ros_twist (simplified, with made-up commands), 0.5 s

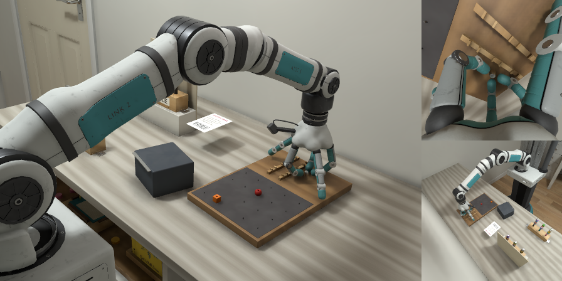R 774 -51 26, 0 0 -100, 94 -35 0, 22, tips 0 -19 132, 113 -37 129, 11 15 133, -11 15 133, -113 -37 129. Base. Camera -111 -565 622, 64 62 -46, 71 -70 3

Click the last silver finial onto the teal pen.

twist: {linear: {x: 0.000, y: 0.001, z: -0.001}, angular: {x: 0.00, y: 0.00, z: 0.00}}
gripper: {position: 0.009}
thumb: {thumb_x: 0.000, thumb_y: 0.015, thumb_z: 0.002}
index: {index_x: 0.000, index_y: 0.000, index_z: 0.000}
middle: {middle_x: -0.008, middle_y: -0.010, middle_z: 0.000}
ring: {ring_x: 0.009, ring_y: -0.012, ring_z: 0.000}
little: {little_x: 0.000, little_y: 0.000, little_z: 0.000}
cmd_vel: {linear: {x: 0.000, y: 0.000}, angular: {z: 0.000}}
